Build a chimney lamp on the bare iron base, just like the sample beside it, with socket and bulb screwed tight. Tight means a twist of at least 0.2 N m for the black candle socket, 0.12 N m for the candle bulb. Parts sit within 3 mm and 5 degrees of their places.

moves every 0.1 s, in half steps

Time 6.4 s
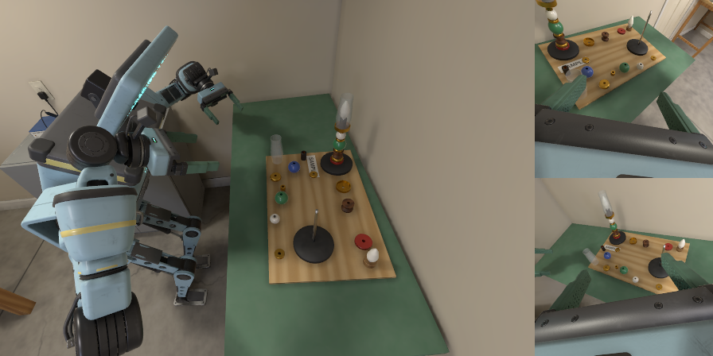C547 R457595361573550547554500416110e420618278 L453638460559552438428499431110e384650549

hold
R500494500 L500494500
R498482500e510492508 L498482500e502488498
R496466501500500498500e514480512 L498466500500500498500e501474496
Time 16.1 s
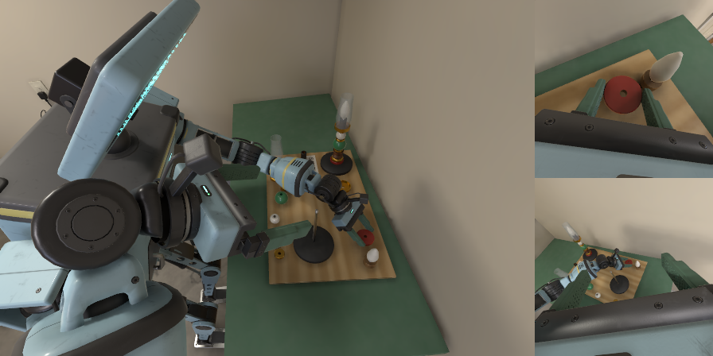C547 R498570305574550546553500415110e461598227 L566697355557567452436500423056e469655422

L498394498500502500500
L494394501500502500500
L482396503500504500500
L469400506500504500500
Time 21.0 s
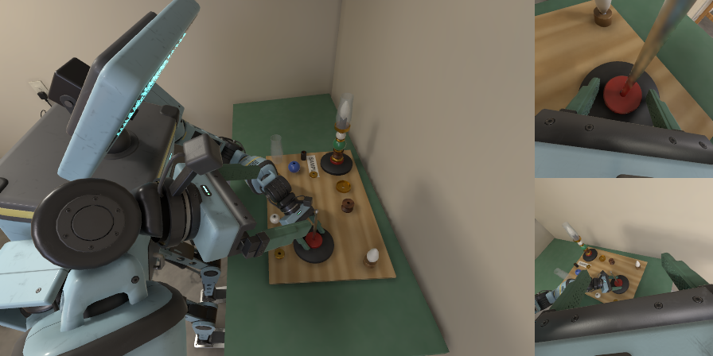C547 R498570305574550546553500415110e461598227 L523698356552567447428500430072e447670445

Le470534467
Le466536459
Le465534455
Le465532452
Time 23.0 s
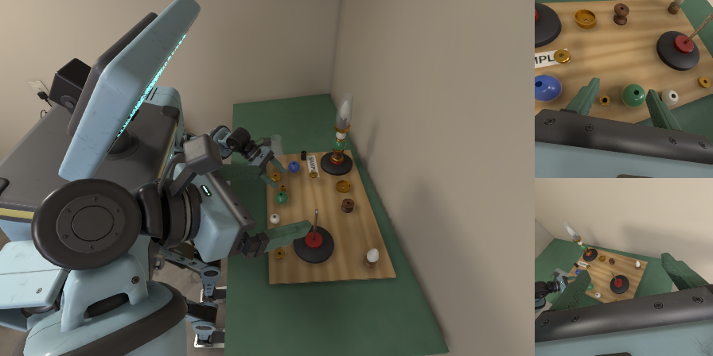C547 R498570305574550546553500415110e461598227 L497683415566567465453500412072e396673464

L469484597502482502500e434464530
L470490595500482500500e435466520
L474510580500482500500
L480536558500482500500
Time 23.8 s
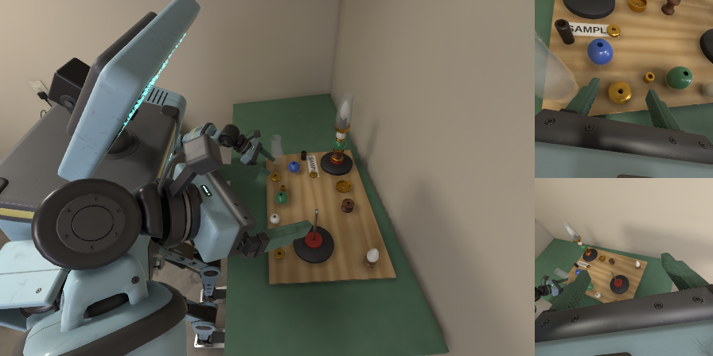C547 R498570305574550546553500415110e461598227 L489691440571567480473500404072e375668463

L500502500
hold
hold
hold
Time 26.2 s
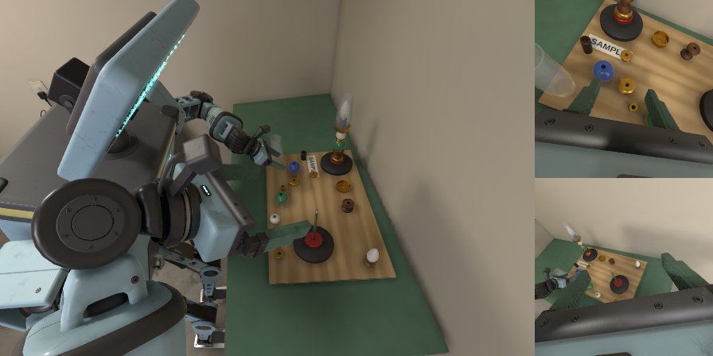C547 R498570305574550546553500415110e461598227 L500677433570570514521499402069e418640489

L505504505500490500500e538454509
L508506497500492502500e537476501
L509504492500494502500e534486496
L509502492500494500500e527494493
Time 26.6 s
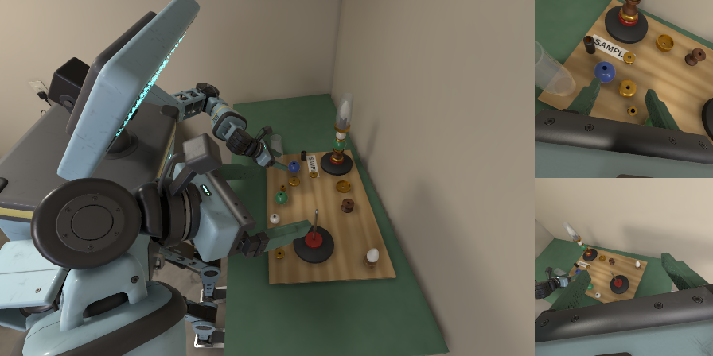C547 R498570305574550546553500415110e461598227 L501678433568571519526500404069e426633490

L509504492500494500500e525500491
L509504494500494500500e525502489
L512510490500488500500e543490488
L516516489500482500500e563482478
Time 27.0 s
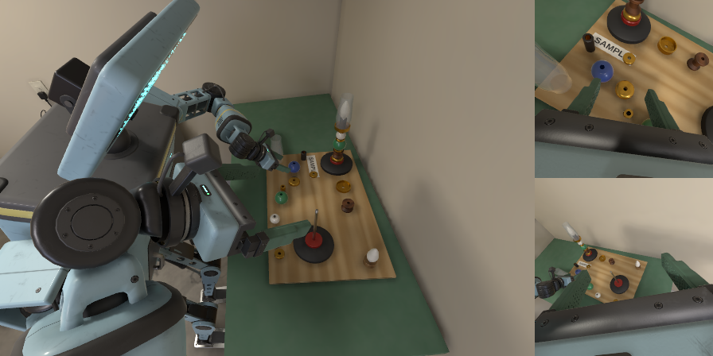C547 R498570305574550546553500415110e461598227 L503680431567571523533500405069e433632488

L518518489502478500500e562494472
L514532489500474500500e561502465
L511542494500472498500e558504461
L506538499502476498500e545506467
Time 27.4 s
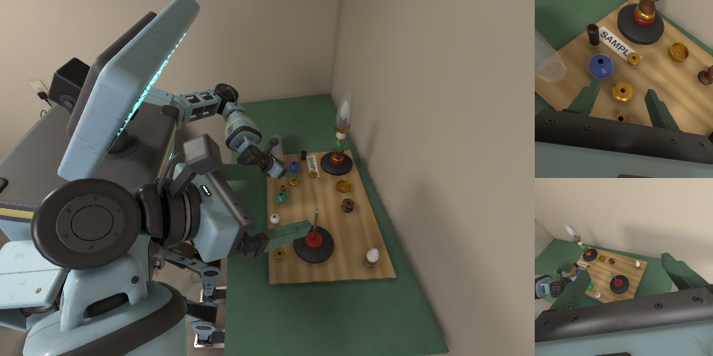C547 R498570305574550546553500415110e461598227 L507688430561570537552500415069e447632481

L502530500502482498500e530506476
L500518500e516504485
hold
L500502500500500500500
L500500500
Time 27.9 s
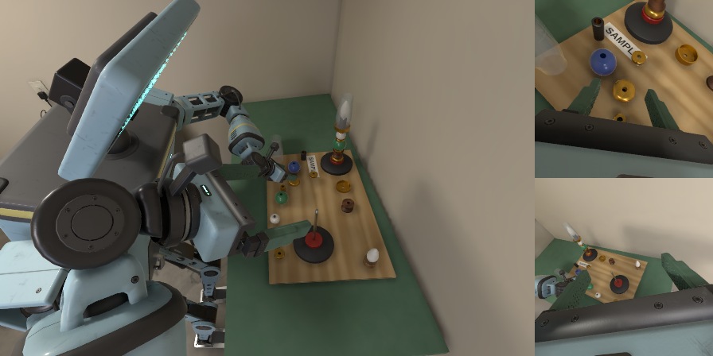C547 R498570305574550546553500415110e461598227 L507691430560569541557500418069e451632478

L500500500500500500495
L511514502
L524534508500502502495e511494494
L528548509500504502500e518488489
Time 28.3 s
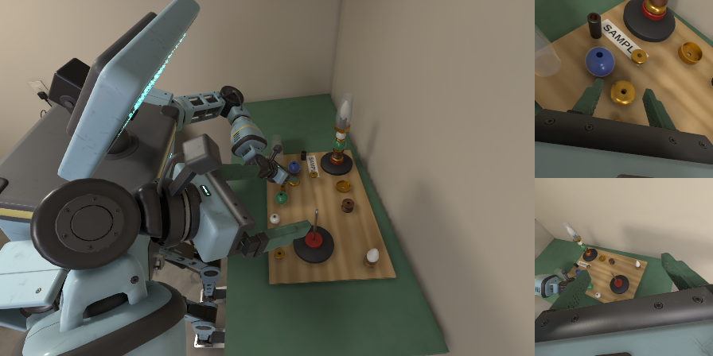C547 R498570305574550546553500415110e461598227 L510696431560569541556500417062e452632477

L528550507e522488486
L517546503498502500500e522490486
L506534501e518492489
L500518500e509494494
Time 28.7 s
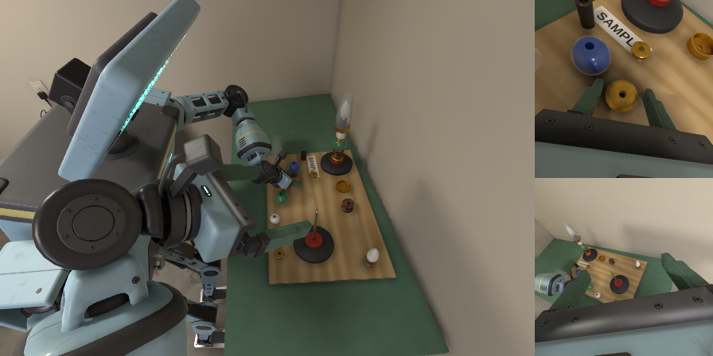C547 R498571305574550546553500415110e461598227 L513705431560569540555500417062e456630474

hold
hold
L498500500500500500482
hold
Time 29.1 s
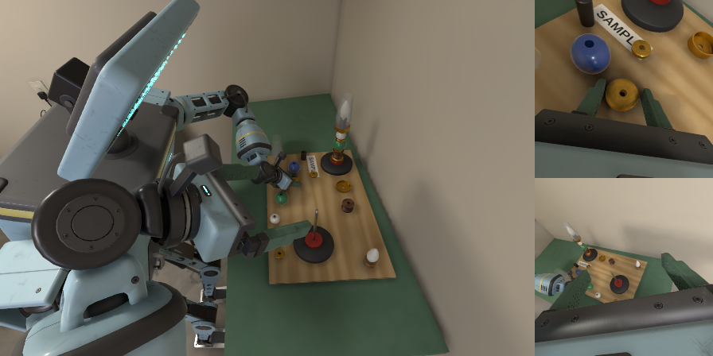C547 R498570305574550546553500415110e461598227 L513705431560569540555500417050e457630473

L500500502
hold
hold
L500500500500500500494
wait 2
L500476498
L501448492500502500500
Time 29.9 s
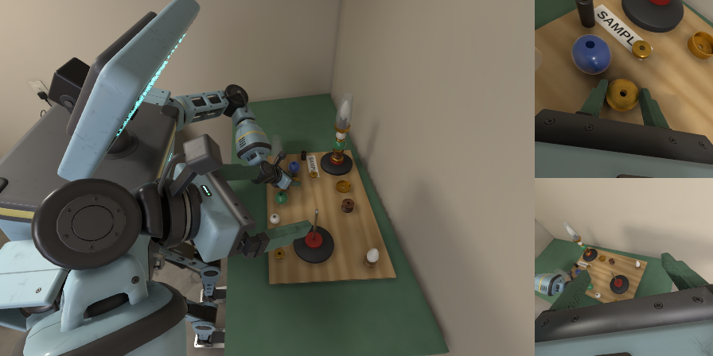C547 R498570305574550546553500415110e461598227 L513703431560569540555500417050e456629474

L501426471500508500500
L501416449500512500500e519466492
L501422427500518500500e533468478
L500434411500522500500e539478467
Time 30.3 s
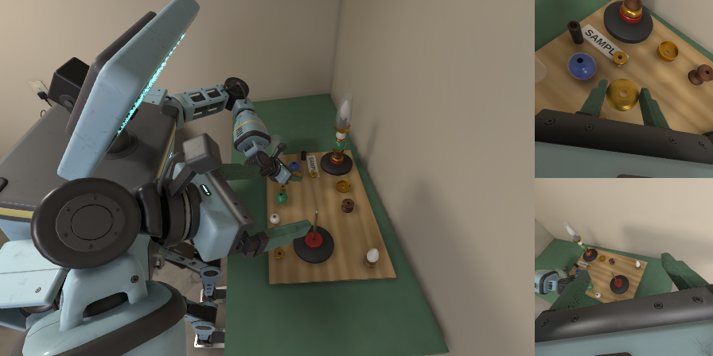C547 R498570305574550546553500415110e461598227 L513686421563570534547500412050e460622473

L499442405500524500500e541484458
L501442402500524500500e544482451
L499444403500524500500e543480447
L499442405500524500500e541478446
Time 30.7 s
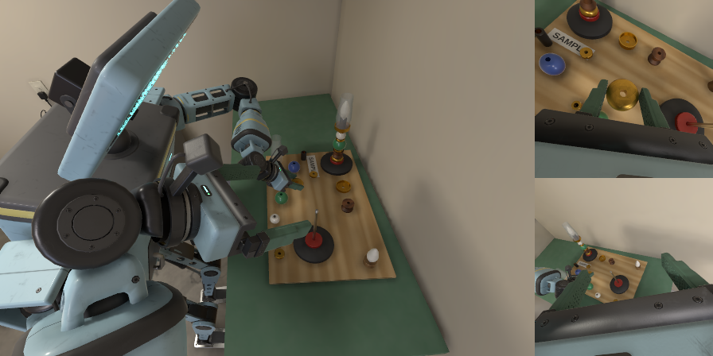C547 R498570305574550546553500415110e461598227 L513674400568570522530500405050e469618463

L499442405500524500500e539476444
L499444403500524500500e536476443
L499442403500524498500e534470439
L499444405500524500500e530468440
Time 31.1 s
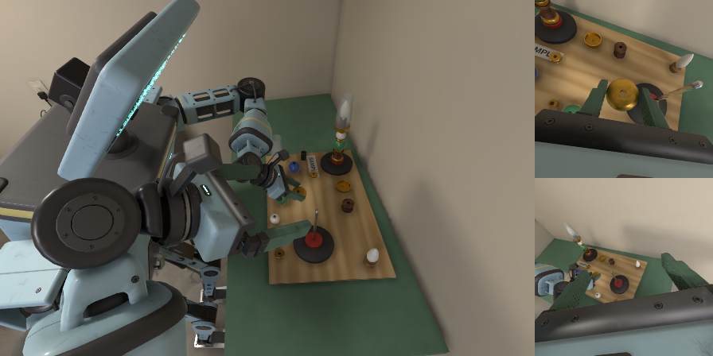C547 R498570305574550546553500415110e461598227 L513661379571569509512500401050e478613450

L499446407500524500500e526470440
L498448413498522500500e520472443
L498458431498516500500
L498470454500512498500
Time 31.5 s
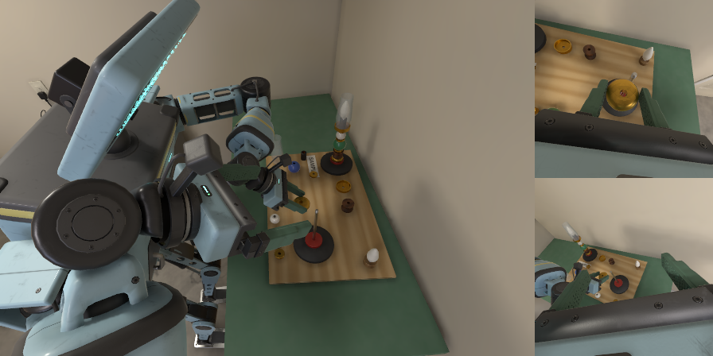C547 R498570305574550546553500415110e461598227 L513651362572570499498500400050e483607438

L498486478
hold
L500500500
hold
L504500499
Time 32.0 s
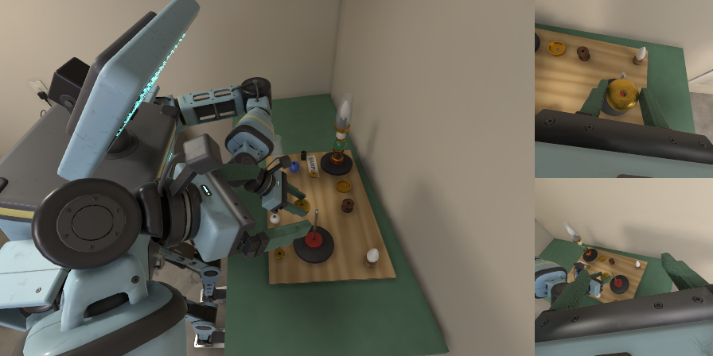C547 R498570305574550546553500415110e461598227 L513649357572569496494500400050e483606436

L522502500
L543506500
L551508501
L545508500
